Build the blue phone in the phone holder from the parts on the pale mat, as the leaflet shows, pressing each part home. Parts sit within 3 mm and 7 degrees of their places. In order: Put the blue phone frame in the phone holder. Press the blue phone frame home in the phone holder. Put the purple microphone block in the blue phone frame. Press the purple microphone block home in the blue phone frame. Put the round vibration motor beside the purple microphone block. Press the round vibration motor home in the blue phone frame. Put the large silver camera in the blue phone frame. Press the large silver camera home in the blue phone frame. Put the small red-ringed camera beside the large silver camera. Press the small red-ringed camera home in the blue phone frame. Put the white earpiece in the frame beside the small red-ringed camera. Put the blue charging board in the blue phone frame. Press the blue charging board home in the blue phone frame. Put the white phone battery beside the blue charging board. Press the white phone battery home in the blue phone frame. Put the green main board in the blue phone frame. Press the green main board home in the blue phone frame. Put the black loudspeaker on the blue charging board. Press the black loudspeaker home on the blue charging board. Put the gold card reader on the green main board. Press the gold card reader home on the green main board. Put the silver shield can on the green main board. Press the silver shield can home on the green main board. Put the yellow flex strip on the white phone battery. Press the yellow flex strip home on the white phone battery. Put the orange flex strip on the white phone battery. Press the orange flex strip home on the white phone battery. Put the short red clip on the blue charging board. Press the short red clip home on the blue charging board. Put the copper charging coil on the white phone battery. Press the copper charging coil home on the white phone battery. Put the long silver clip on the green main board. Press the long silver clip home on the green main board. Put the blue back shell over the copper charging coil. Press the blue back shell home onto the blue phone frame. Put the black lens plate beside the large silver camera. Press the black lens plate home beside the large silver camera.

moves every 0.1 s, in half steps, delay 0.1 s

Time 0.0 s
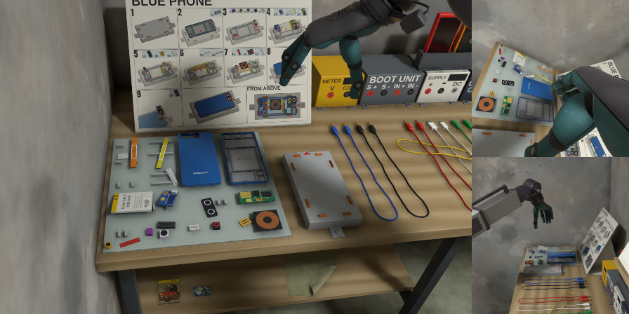C540 R539587391500600501403500524093t515490622i521603619m504605623r487605619l472601598e585545373

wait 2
R498502500
Re502498498
Re502498500
Re500498500
Re502498500
R500502502e500498500
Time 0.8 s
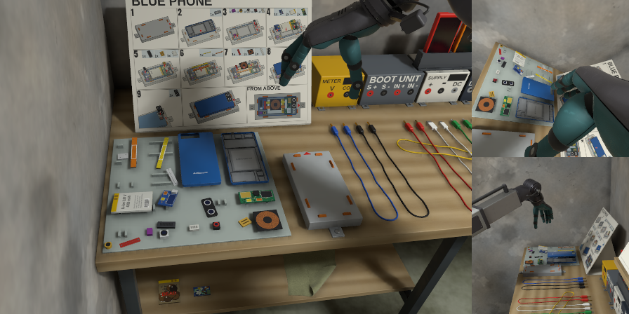C540 R539587391500600501403500524093t515490622i521603619m504605623r487605619l472601598e585545373

Re502496500
Re500496498
Re500496498
R498500500e500494498
Re500494498
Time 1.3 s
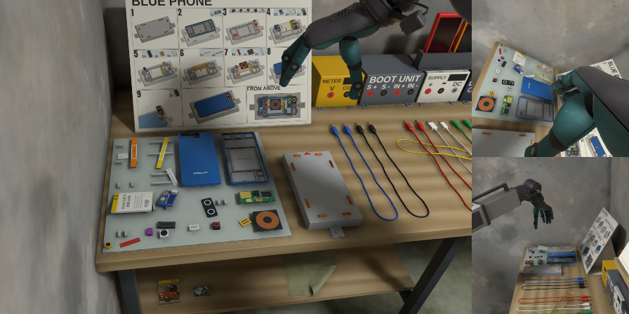C540 R540587392500600501403500525093t515490622i521603619m504605623r487605619l472601598e585543372

Re500494498
Re500494498
Re500494498
Re500494498
Re500494500
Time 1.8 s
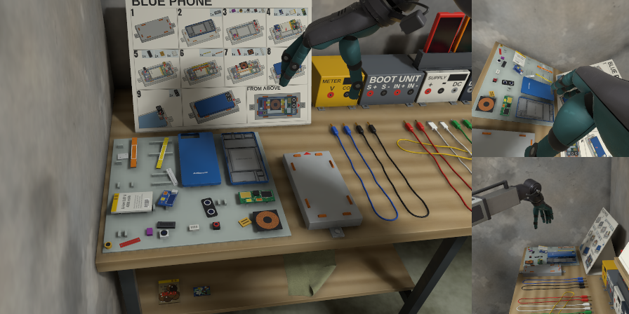C540 R540587391500600501403500525093t515490622i521603619m504605623r487605619l472601598e586542372

Re500492500
Re500492500
Re500494498
R498500502e500494500
R498498502
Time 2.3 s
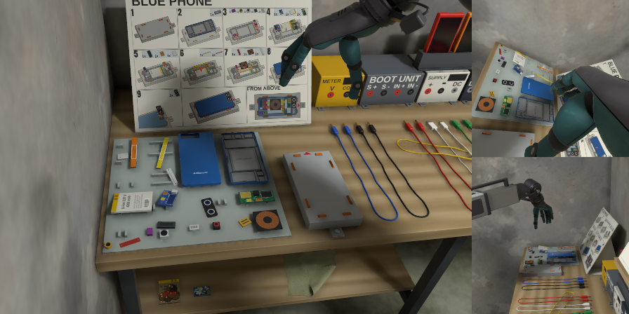C540 R540587391500600500403500524093t515490622i521603619m504605623r487605619l472601598e586540372

Re500496500
Re500498498
Re500496498
hold
hold
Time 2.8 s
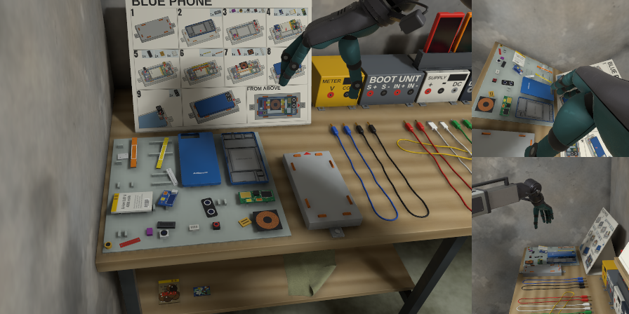C540 R539587392500600501403500525093t515490622i521603619m504605623r487605619l472601598e586539372

hold
hold
hold
Ri501500500r500490503l500497501
Ri502500500m501500500r500466500l501481506
Ri502500500m502500500r502439482l505454501
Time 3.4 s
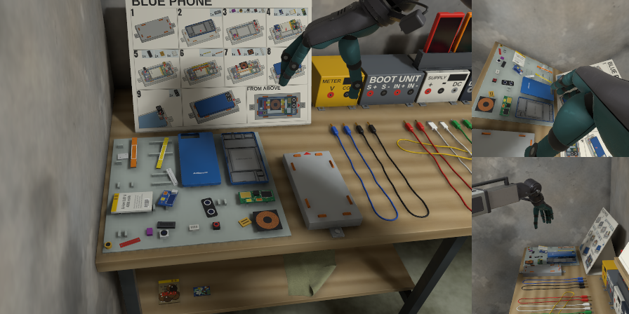C540 R539587392500600501403500524093t515490622i522603619m504605623r487599622l472599600e586539372

Rm502500500r504441460l509440479
Rr505467465l509454468
Rr502489480l506479476
Rr500498492
Rt500501500m500499500r500498493l501499494
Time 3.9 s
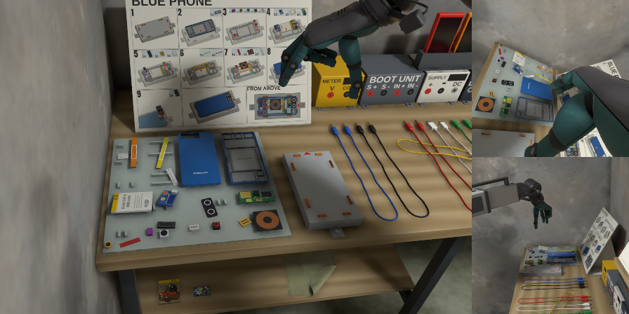C540 R539587392500600501403500525093t515490622i523603619m506605623r491533583l481533576e586539372

R495506503500498500500t500504500i500497501m500496500
R488514508500496500500t500505500i500496501m500495500
R475532519502490500500t500505500m500495500
R465552529502486498500
R457568536502482498500i500499501
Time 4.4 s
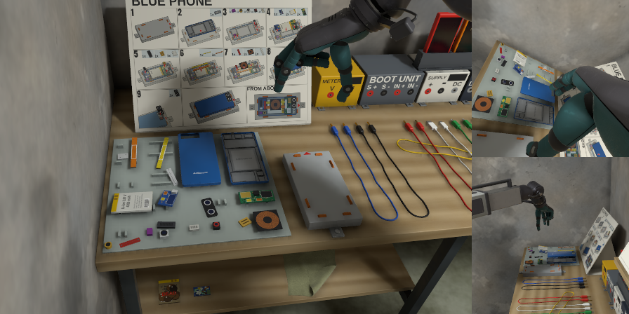C540 R535594395500600502402500518088t515496622i523599620m506599623r491532578l481533571e581545377

R453572537502482500500i500498501m500499500
R453574537502482500500i500499501
R453576537504480501500
R453576537504480501500
R453574537504482501500
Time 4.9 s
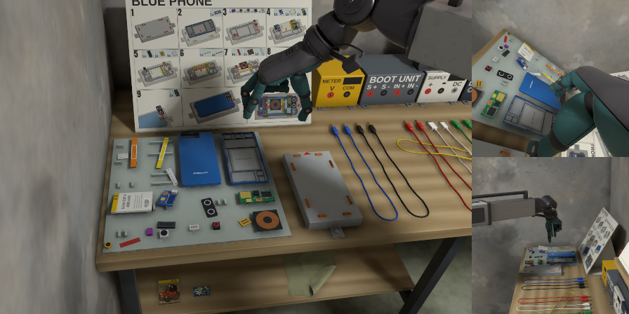C540 R523614405500600504400500500087t515497622i523598621m506598623r491532578l481533571e569561390

R455574535502482500500
R455574535502482500500
R463572529502484502500
R475570521503488503500
R487556511
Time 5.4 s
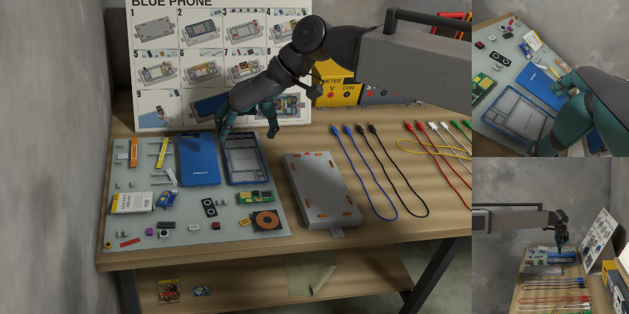C540 R513633413499600506401500485087t515497622i523598621m506598623r491532578l481533571e558579402

R495536505
R498520500500500500500
hold
hold
hold
hold
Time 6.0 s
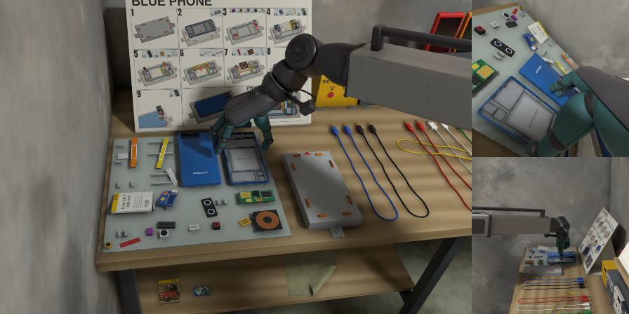C540 R512638413499600506401500485087t515497622i523598621m506598623r491532578l481533571e558583402

R504506501
R510512502
R512516503
R510518502
R506516501
R502514500
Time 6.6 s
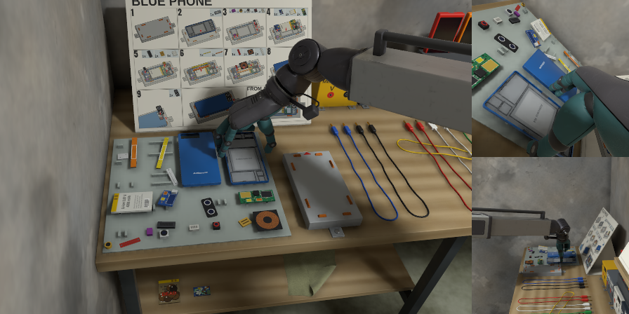C540 R514642414499600506401500485087t515497622i523598621m506598623r491532578l481533571e560587403

R500512500
R500508500
R500504500
Rt500501500i500498500m500498500
R498500500t500505500i500495501m500495500
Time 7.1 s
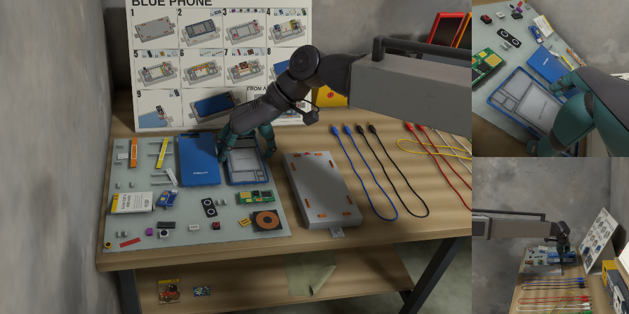C540 R515644414499600506401500485087t515497622i523598621m506598623r491532578l481533571e560588403

Rt500508500i500493502m500492500
Rt500510500i500492502m500490500
Rt500510500i500490501m500495500
Rt500502500i500494501m500499500
Rt500508501i500493501m500497500r500499496l501499497
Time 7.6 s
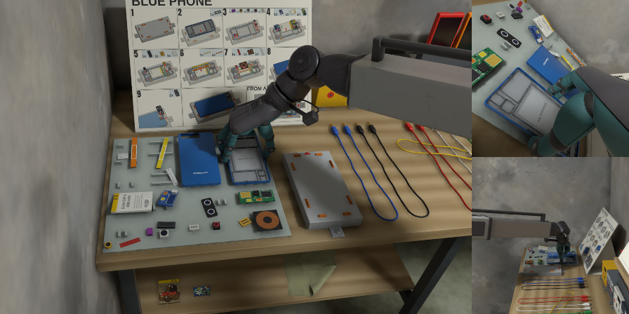C540 R514644414499600506401500485074t515502622i524591622m506592623r491532578l481533571e560588403

Rt500510501l502499496
Ri500493501m500496500r500499496
Rt501511500r500499496l502500496
Rr500499496l502500496
hold
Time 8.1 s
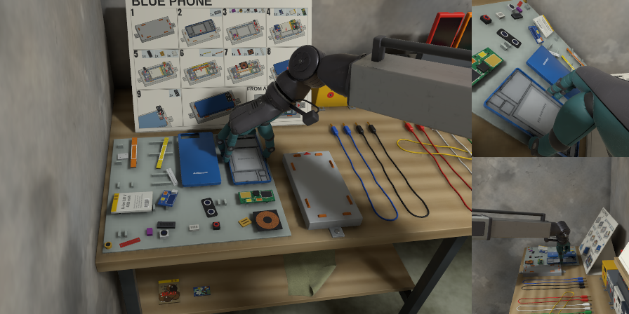C540 R514644414499600506401500485074t515502622i524590623m506591623r492530573l483531565e560588403

Rt501510500r500499496l501499496
R500498500
R500490500r500499496l500499496
R502478498r500499496l500500497
R514462493
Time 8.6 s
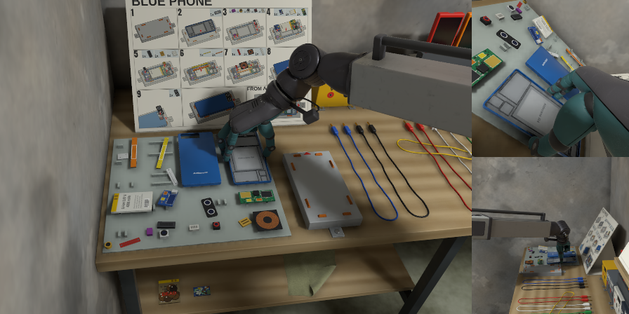C540 R515642414499600506401500485074t515502622i524590623m506591623r492529568l483530558e560586402

R531452482r500500496
R554458467
R575472455
R589488450
R593498449
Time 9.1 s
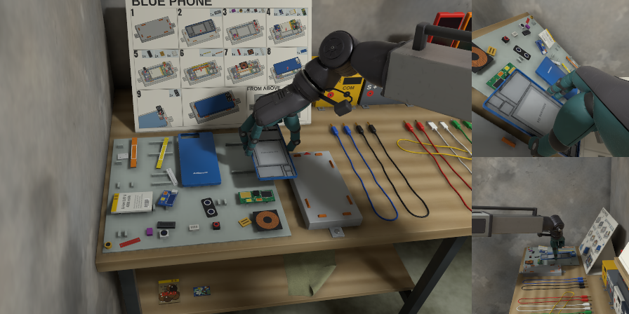C540 R530633405498600506401499485074t515502622i524590623m506591623r492528565l483531557e576578393

R591502449
R587502450
R571506458
R551512472498498498500
R526516485
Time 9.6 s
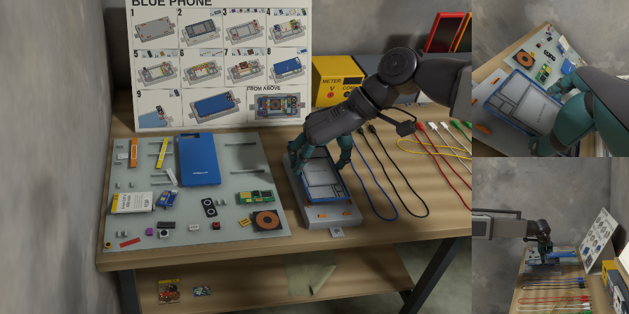C540 R551634394498600506401499484074t515502622i524590623m506591623r492528565l483531557e595579381

R507516495
R498510500t502510500i499494500r500500497l501500500
hold
hold
hold
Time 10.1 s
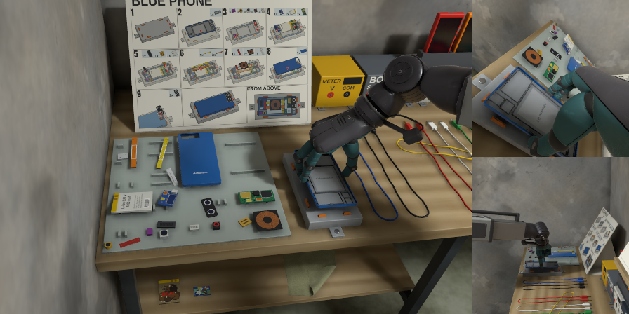C540 R552636393499600506401500484074t517502622i523590622m506591623r492528564l483531556e596580381

R498510502500500498500
R494518501499498496500
R494516501
R498510500500500498500
R500506500t499510500i499493501
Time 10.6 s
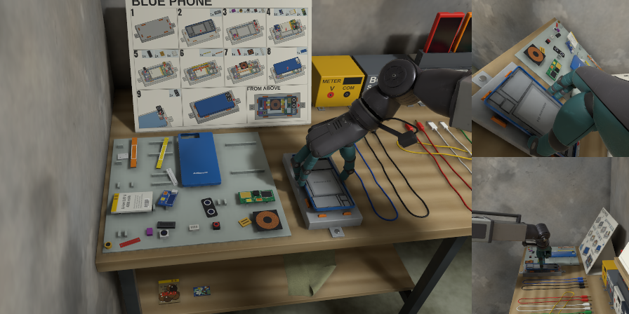C540 R551639393501600506401502483074t517502622i523590622m506591623r492528564l483531556e594583381

hold
hold
hold
R498504500
R498506500
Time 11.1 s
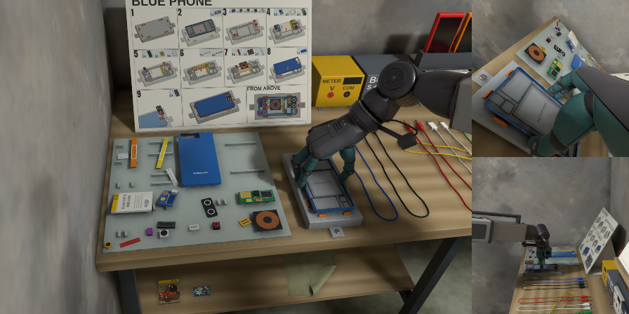C540 R551640393501600506401502484074t516502622i523590622m506591623r492528564l483531556e594583381

hold
Rt500507500i500495501m500498500r500500499l500500501
Rt500502500i500498500m500499500l500500501
Rt500499500i500501500m500501500r499500500l501500500
Rr499500500l501500500
Rt500499500i500501500m500501500r500500499
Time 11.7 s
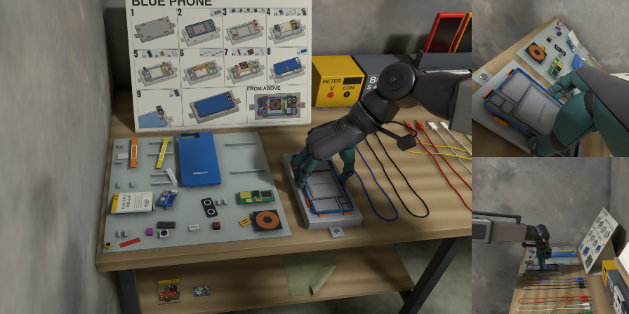C540 R551640393501600506401502484076t515501622i523592622m506592623r492528564l483531556e594584381

Rt500499500i500501500m500502500r501500500
Rt500497500i500503499m500504500
Rt500494500i500506498m500508500r500500503l500500505
Rt500494500i500507498m500510500r499500503
Rt500497500m500505500r499502507l499501509
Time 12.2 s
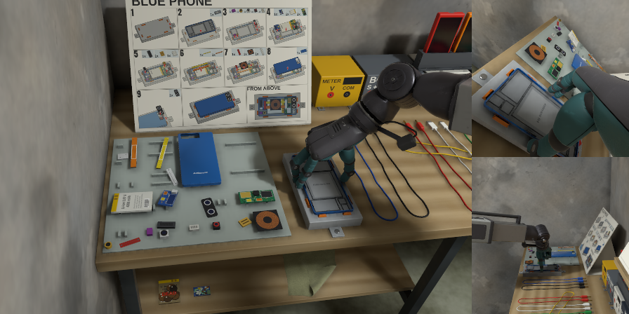C540 R551640393501600506401502484087t515496622i523597621m506598623r493528567l483530558e594584381

Rt500500499m500501500r499501506l499501506
Rt500501500i501500500m500498500
Rr500501503l500501502
Rr500501503l500501502
Rr500501503l500501502
R500498500r500501503l500501505
R500486500
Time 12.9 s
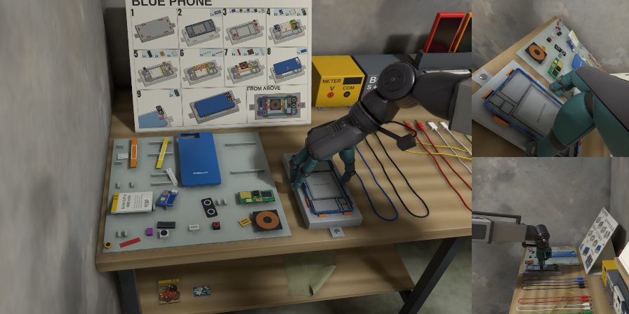C540 R551640393501600506401502484090t515495622i524599620m506600623r492530576l482532567e594583381

R504474501
R523480505502500492500
R545492508503500486500
R557498509504500482500
R557502509504500482500
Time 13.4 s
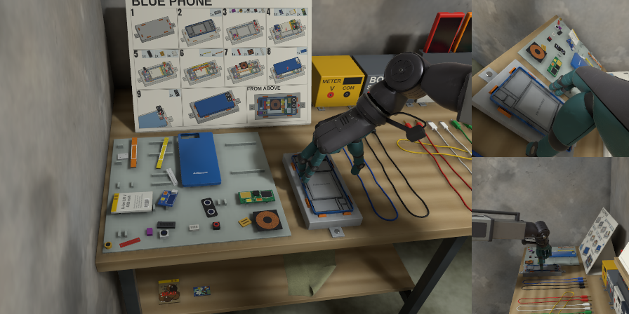C540 R558637394507599507402508484090t515495622i524599620m506600623r492531578l482533570e598578381

R536506506501500488500
R512510503
R500516500500500498500
R498520500
R498522500
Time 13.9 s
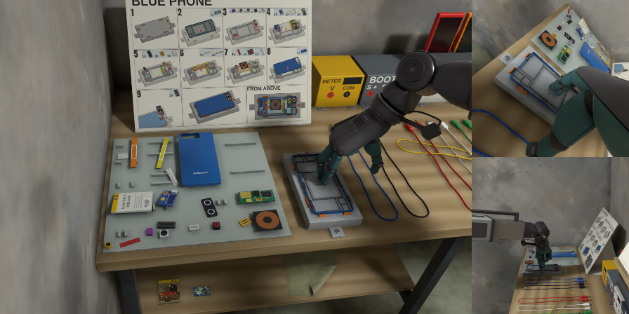C540 R565638395513599509402515484090t515495622i524599620m506600623r492531578l482533570e600579381

R500524502
hold
R500520500m501502501
hold
Rm501503502
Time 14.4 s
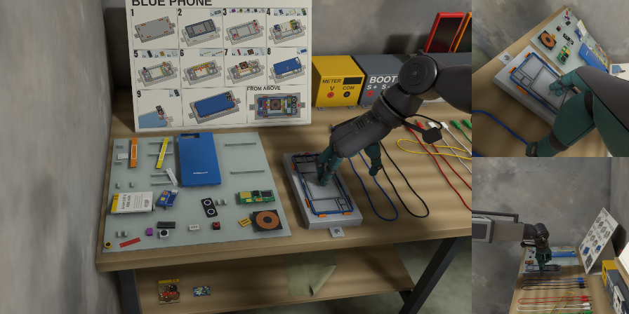C540 R565639395510599509402512484089t515495622i524599620m506598622r492531578l482533570e601580381

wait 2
R500514500m501504501
R500504500
R498490500m501504501
R498474500m501504501
R498470500m500501500
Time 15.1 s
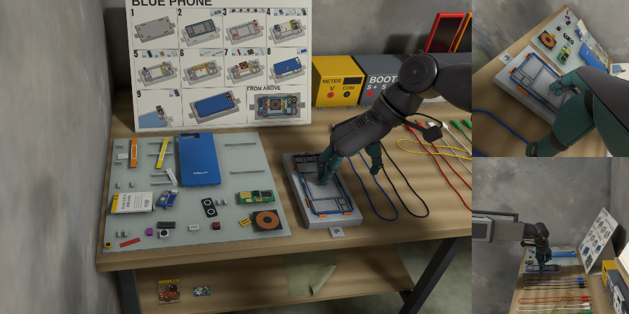C540 R565638395512599509402513484091t515495622i524599620m507601624r492531578l482533570e601579381

R500478500m499498499
hold
R498496502
Rm500499500
hold
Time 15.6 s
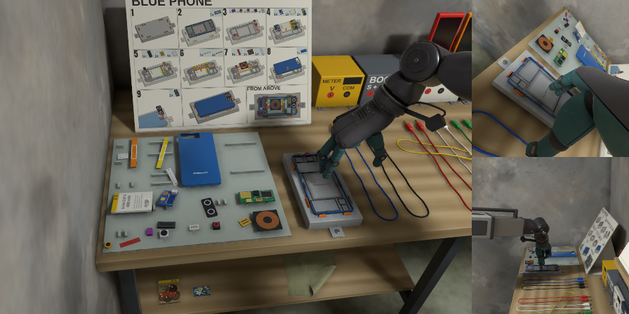C540 R565633395514599509403515484090t515495622i524599620m506601623r492531578l482533570e600575381

hold
Ri499501500m500495500
Rt500498500i496502499m499475498
Rt500497500i493503499m499456486
Rt500496500i493503499m500451474
Rm501466471
